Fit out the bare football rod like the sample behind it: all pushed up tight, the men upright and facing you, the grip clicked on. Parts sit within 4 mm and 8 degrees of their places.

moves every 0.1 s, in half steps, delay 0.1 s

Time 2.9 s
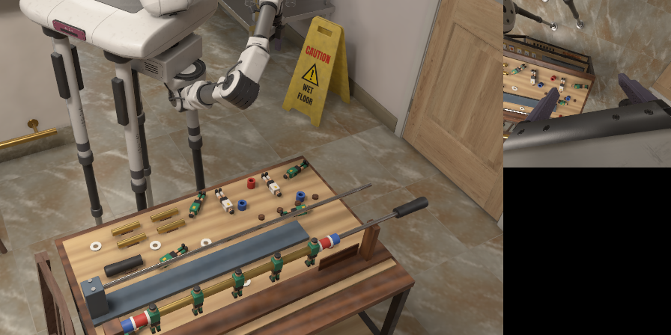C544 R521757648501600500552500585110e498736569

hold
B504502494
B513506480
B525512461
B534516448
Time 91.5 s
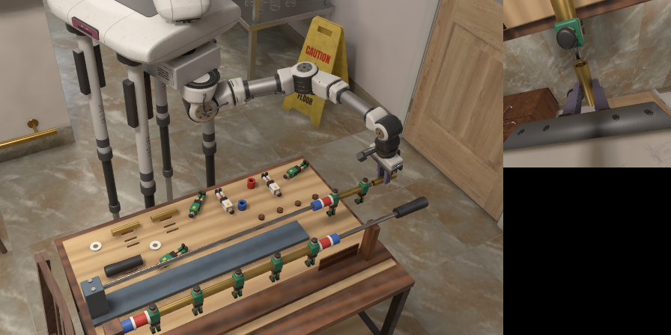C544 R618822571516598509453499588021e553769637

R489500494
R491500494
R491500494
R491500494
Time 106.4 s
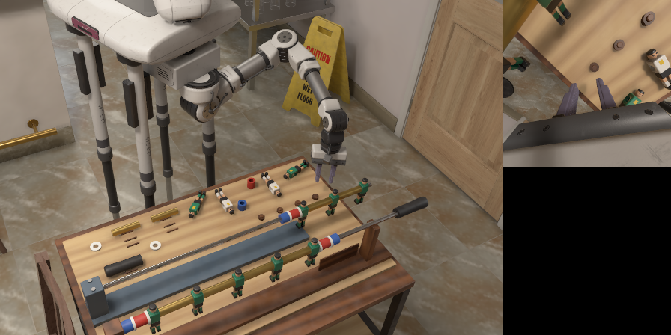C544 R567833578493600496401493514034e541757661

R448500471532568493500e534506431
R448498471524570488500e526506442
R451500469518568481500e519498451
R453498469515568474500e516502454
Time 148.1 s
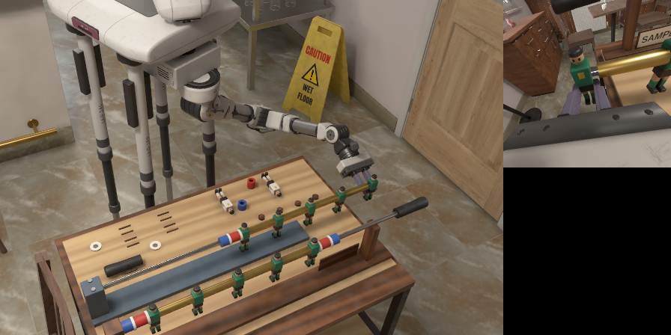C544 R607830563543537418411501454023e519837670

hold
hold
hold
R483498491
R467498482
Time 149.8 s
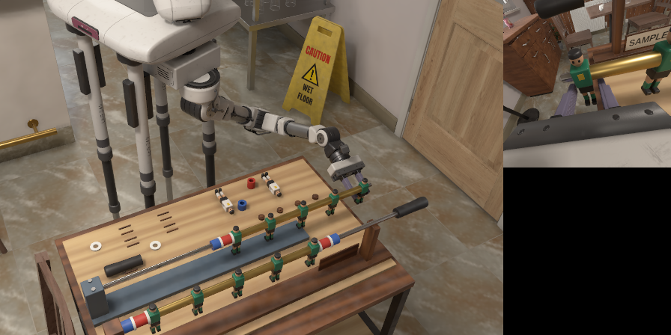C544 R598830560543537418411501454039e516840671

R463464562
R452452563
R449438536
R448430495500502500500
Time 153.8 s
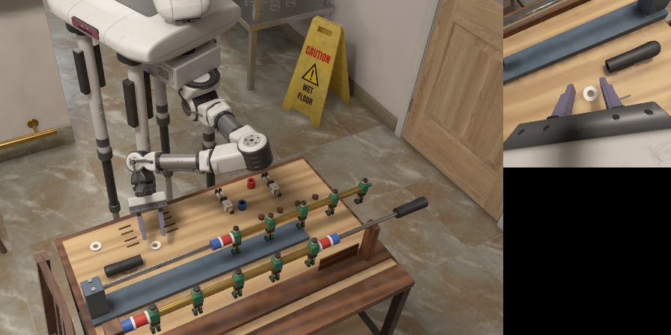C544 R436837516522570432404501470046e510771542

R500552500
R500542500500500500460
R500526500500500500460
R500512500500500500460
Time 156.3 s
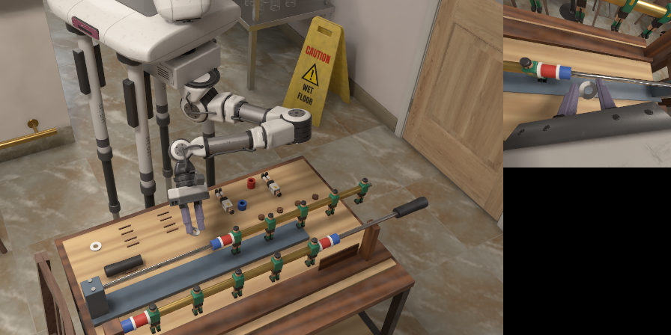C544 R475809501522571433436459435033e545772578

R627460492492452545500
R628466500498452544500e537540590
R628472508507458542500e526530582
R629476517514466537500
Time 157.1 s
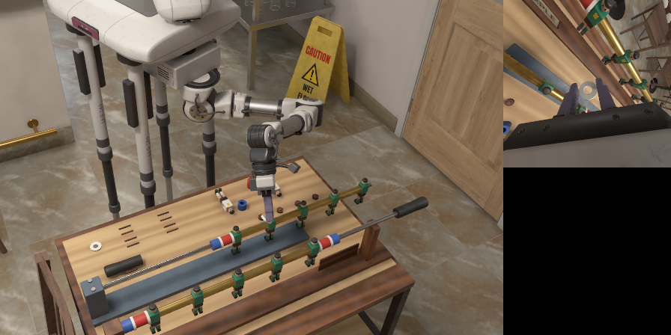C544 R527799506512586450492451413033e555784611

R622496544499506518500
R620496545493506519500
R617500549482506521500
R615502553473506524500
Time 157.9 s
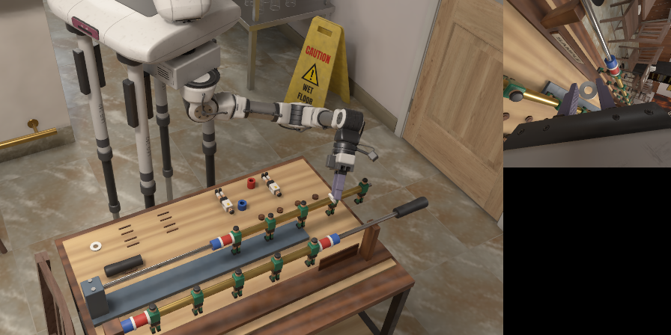C544 R574798526479564426505425434033e550811636

R603510571451506526500
R601514574455506523500
R598520580469502517500
R595526584482502509500
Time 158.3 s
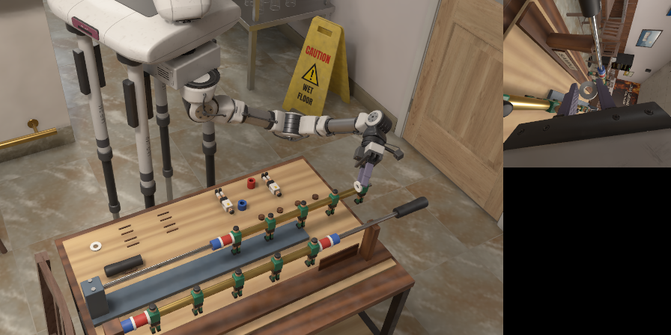C544 R594801541468535412517411458033e546822638

R592532587491500503500
R590538591
R581546591
R572552588502500500500
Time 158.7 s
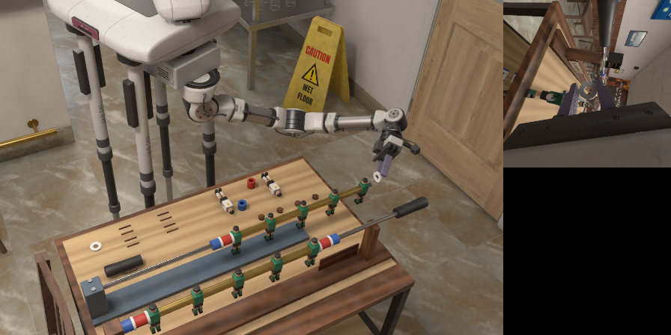C544 R613808560467530411518409462033e549815638

R548554571
R522552550
R487546514
R462536483
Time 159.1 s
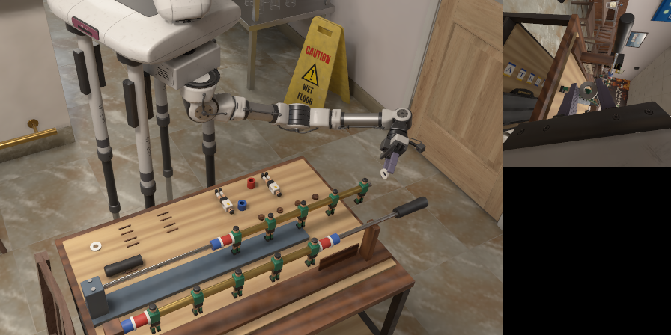C544 R618818570467531411519409462033e549813638

R452522463
R459510466
R476504477
R491502492
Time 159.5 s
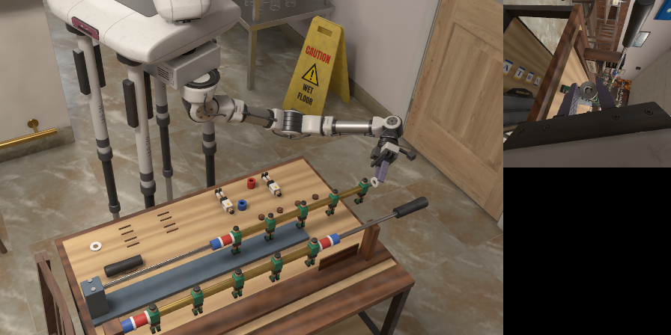C544 R610822564467531411518410462033e545822642

hold
hold
R498500500
R496500497
R494502497
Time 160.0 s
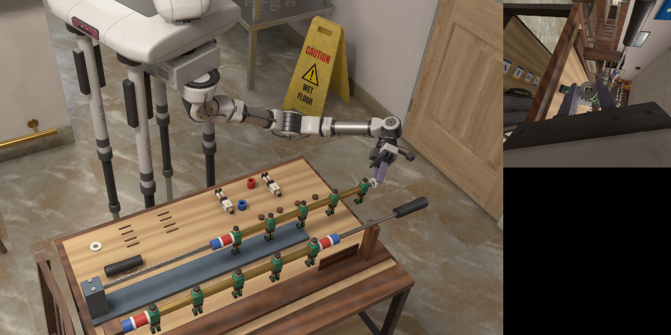C544 R610822564467531411518410462033e544823642

R490500496
R489500496
R489500494
R491500494
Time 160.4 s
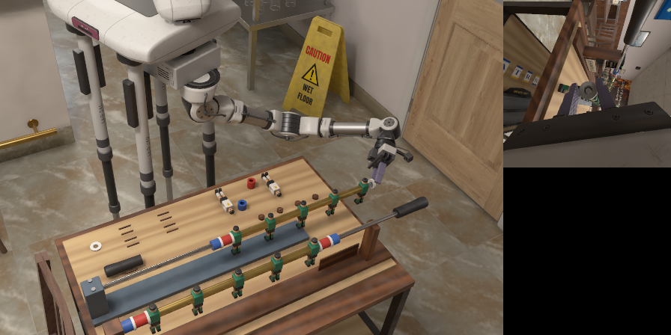C544 R608822563467531411519410462033e543825642

R491500494
R492500497
hold
R498500500
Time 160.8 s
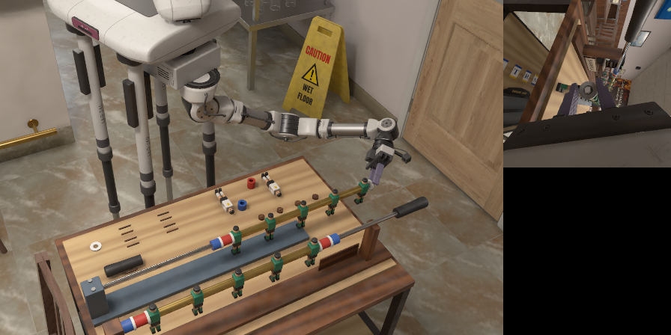C544 R606822562467531411518410462033e542826643

hold
hold
R489500494
R480500488500500500514
R482500489
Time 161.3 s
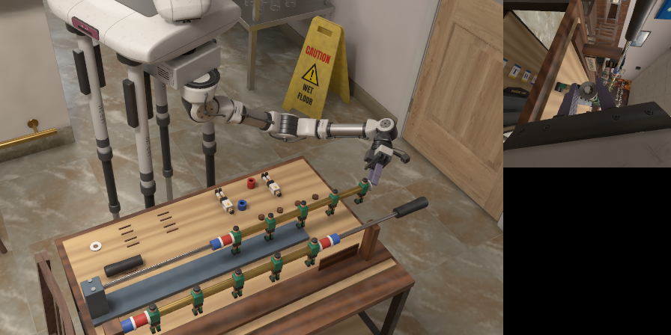C544 R604822561467531411518410462033e541828643

R491500494
hold
R498500500
hold
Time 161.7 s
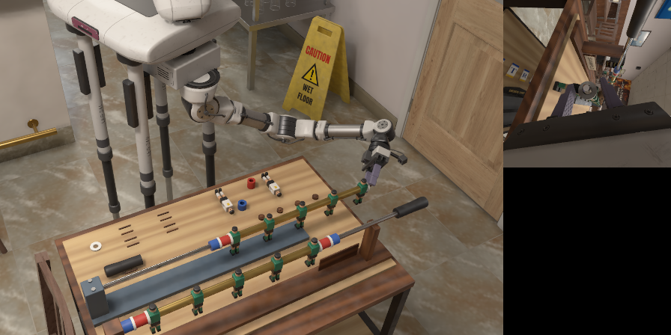C544 R603822560467531411519410462047e541829644

hold
hold
hold
hold
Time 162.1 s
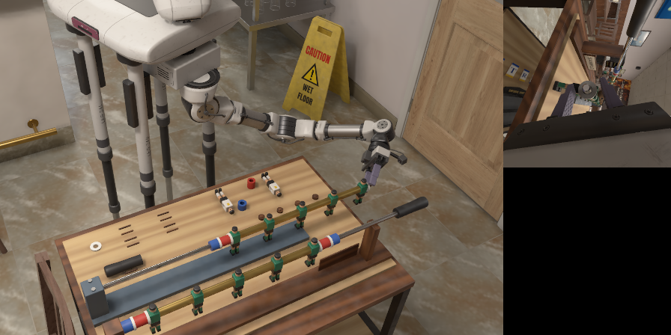C544 R603822560467531411519410462047e541829644

R496490522
R490480543500500498493e491506519
R481472562500502490500
R465474563498506479500
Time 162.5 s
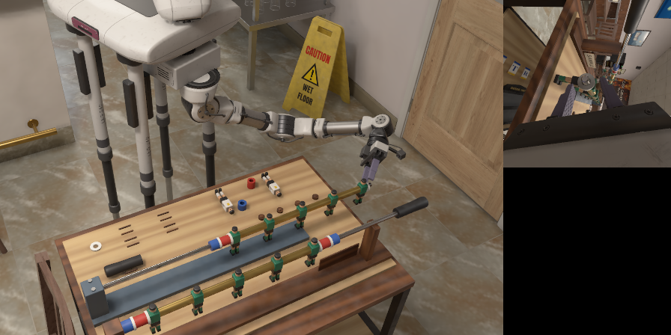C544 R601819567467532411516409462047e539830647

R447484546499512461500
R434498519501518447500
R432510496505522436500
R435516489508526432500
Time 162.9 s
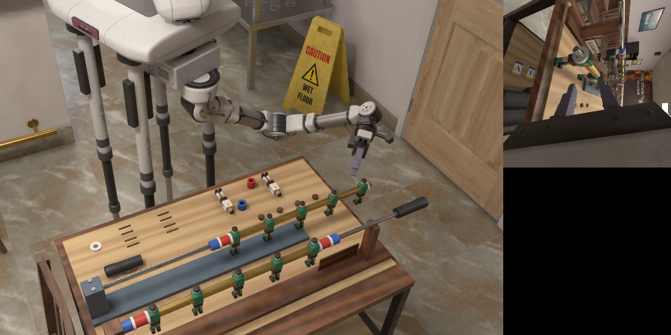C544 R589817573471543415481410461040e532835654

R440516483512530433500
R444516482513532435500
R445518480515536438500
R445520480517538438500
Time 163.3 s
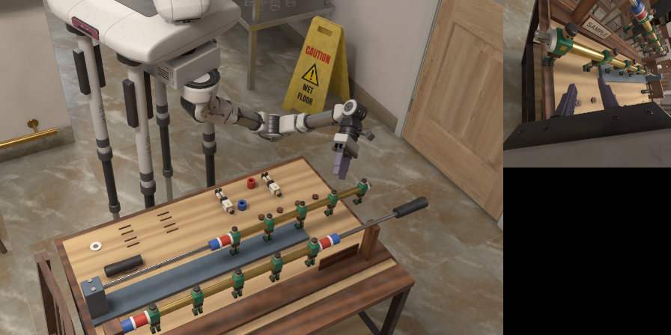C544 R577821569477562425435433464040e529837656

R443518478517542440500e503486515
R443518478516546444500e508472524
R441518477515552450500e513468520
R439518477514556454500e517458521
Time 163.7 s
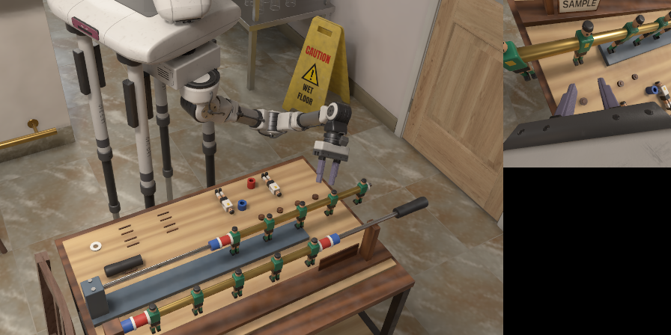C544 R565825565484578440406469485040e531833659

R437518479514558458500e518462513
R434516480511562461500
R431516478508566467500e521470498
R429516477505568470500e522462502
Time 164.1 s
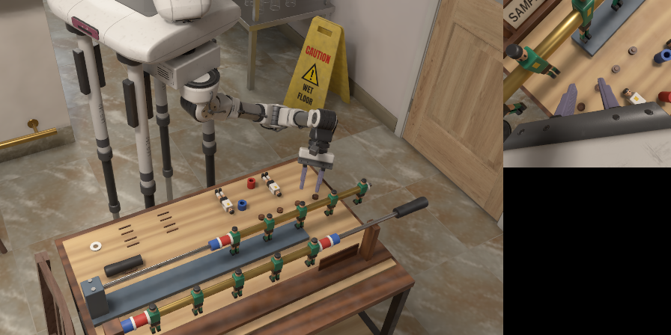C544 R552829561484587453404496527040e535826660

R426514481500570476500e519472495
R422514484497572483500e513494484
R413512489492572490500e504514478
R401510497488570500500e499508492
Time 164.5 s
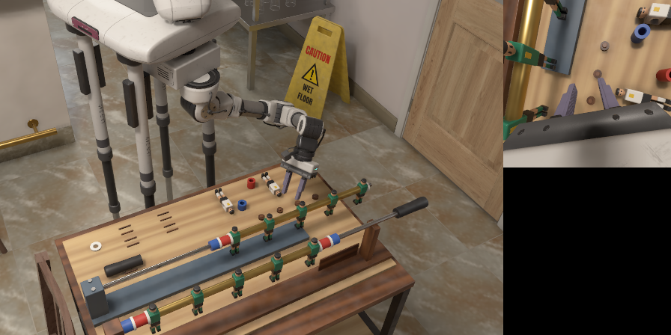C544 R536832558474589462429509570040e537824658

R389504517487558516500e487508516
R385496545488540532500e466526533
R399486578491524539500e443532561
R424482600495512538500e428516587
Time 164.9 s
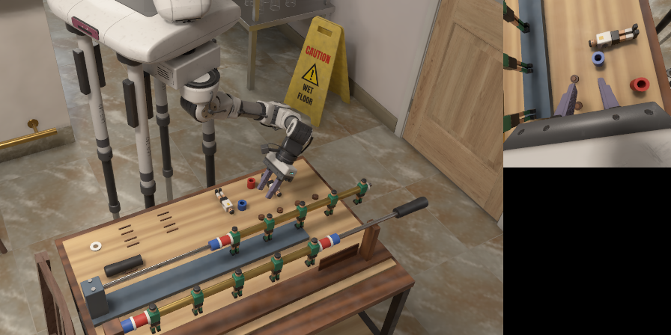C544 R514832566448579467453506588040e531828664

R457486604499504528500e424492596
R480496590499502516500e432476590
R494512558e451482560
R499524528502500502500
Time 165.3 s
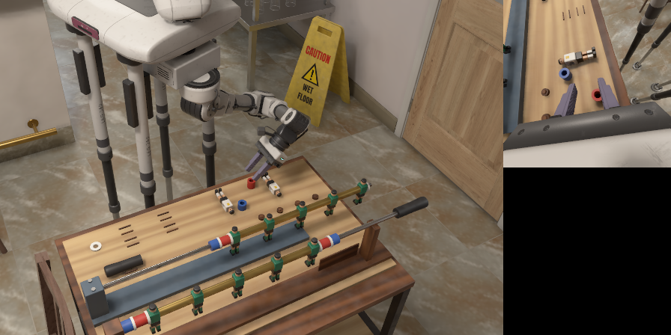C544 R508831583438571467454501589040e518825681

R502520511
hold
hold
R500500500
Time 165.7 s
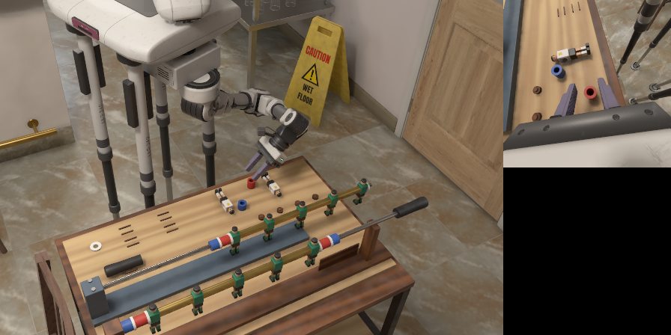C544 R508833585437571468454500589040e516826682

R500506500
R500526500
R500548500
R500556500
R500550500500498500460
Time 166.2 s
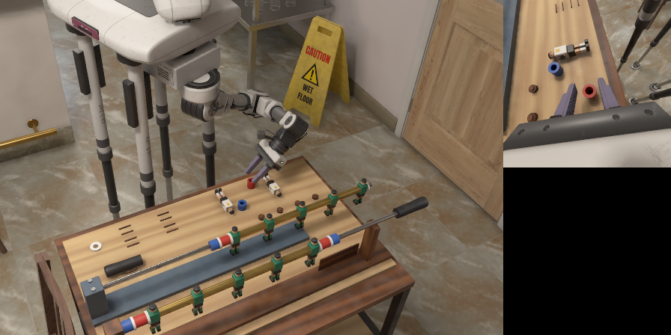C544 R508840585437571468454500589040e512830682

R500530500
R500514500500500500500
hold
hold
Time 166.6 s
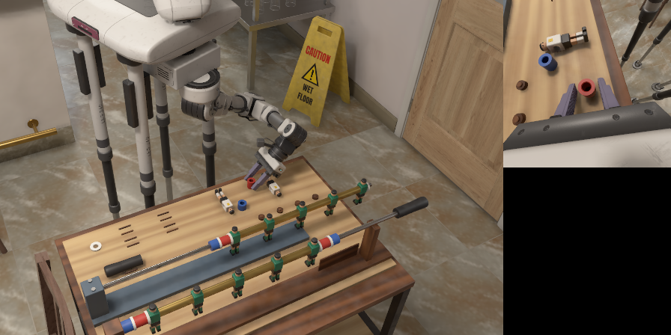C544 R508845585437571468454500589028e510832682

hold
hold
hold
hold
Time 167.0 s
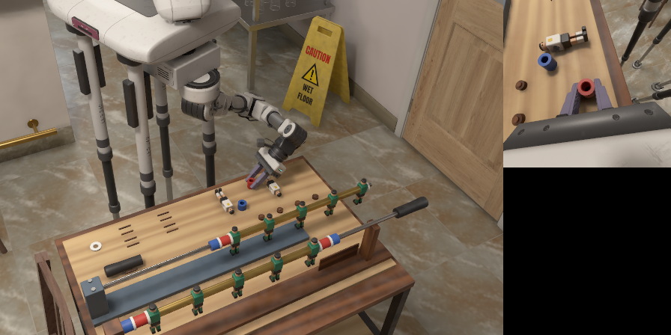C544 R508845585437571468454500589026e510832682

R500478500
R502452500502498500500
R511422504508492503500
R525406506513484508500
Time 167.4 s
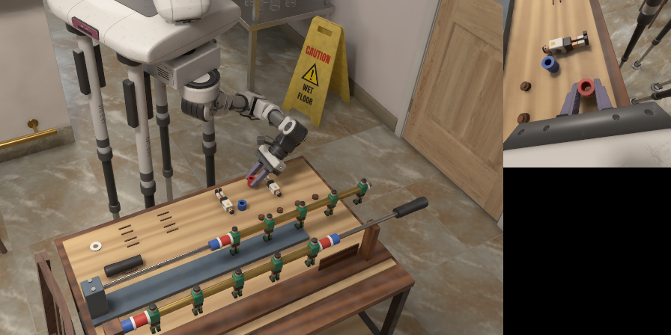C544 R508839585438571468453499588026e514827683

R553408509524470514500
R579424512533456520500
R593446512536446525500
R596464511534440524500
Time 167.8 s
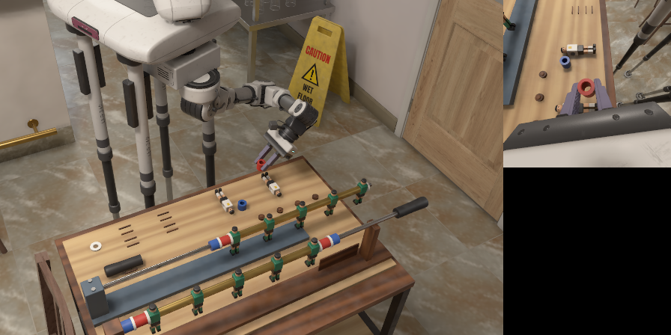C544 R520822587438571467435478573026e523811684

R596476507530438526500
R597482503528438527500
R600490499527438529500
R600494497527438531500
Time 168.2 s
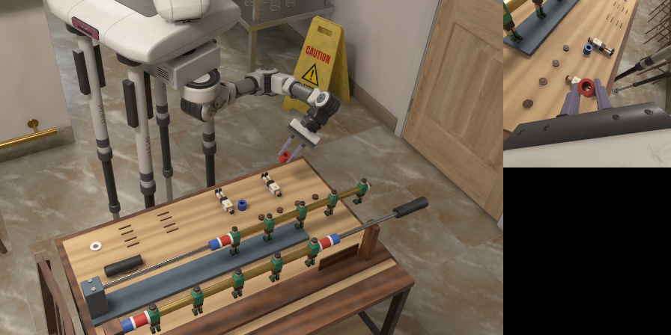C544 R540817588442568455419452532026e525801686

R600496495525438533500
R600498495522440534500
R601500491522442536500
R599502489521442540500
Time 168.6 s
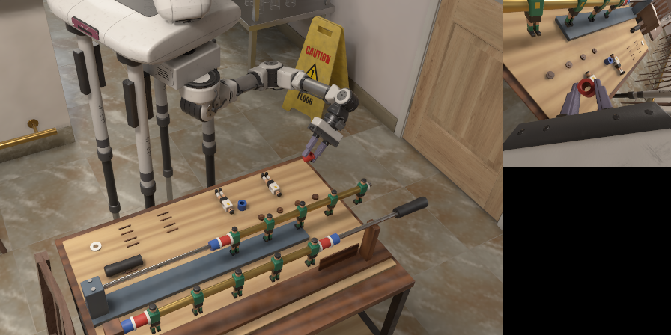C544 R560816587448564443428431488026e529795683

R598504487519444542500
R598504485518444546500
R598506483518446548500
R599508479516448549500
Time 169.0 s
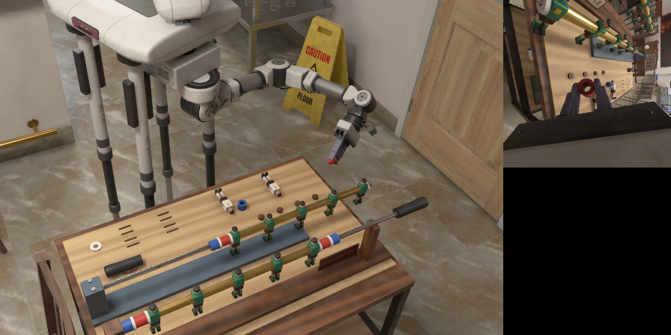C544 R580817584454558432464418455026e536791676

R599508477518450550500
R598510473519454552500
R602514463520462548500
R600520452517470540500
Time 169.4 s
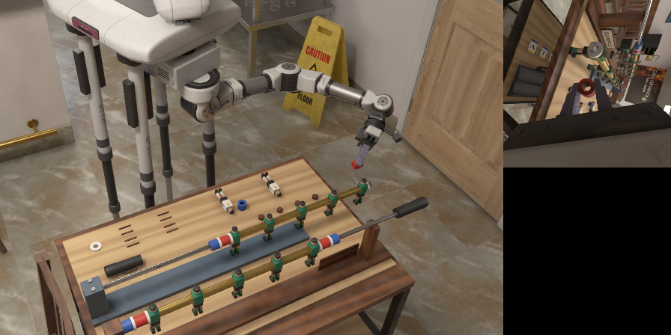C544 R601818579459552425511421440026e545789661

R572520446514480527500
R536520447508490514500
R500516455
R480512466
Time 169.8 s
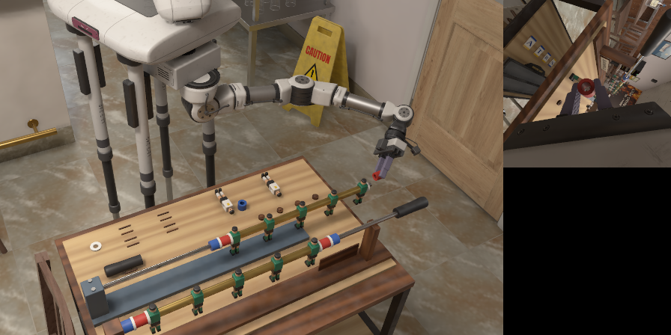C544 R613822569460551424531429436026e552789645

R479506480500500500500
hold
hold
hold
